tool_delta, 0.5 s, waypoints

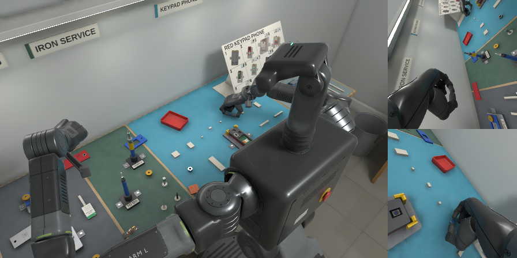R 180 937 1015, 0 100 0, -93 0 37, 6, tips 17 31 106, 18 62 108, 6 44 75, -10 40 66, -22 39 60. L -362 653 568, -49 83 28, -45 3 -89, 0, tips 17 -39 106, 20 -51 107, 6 -44 68, -10 -42 60, -22 -40 55. Base. Camera 1743, 1 71 70, 100 -1 0

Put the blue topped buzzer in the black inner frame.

R500500500501500501494t500505500i501491500m500500501r500500500l501501500 L500500499500500500501t500499499i499502499m500500500r500500500l501500499 B500500500
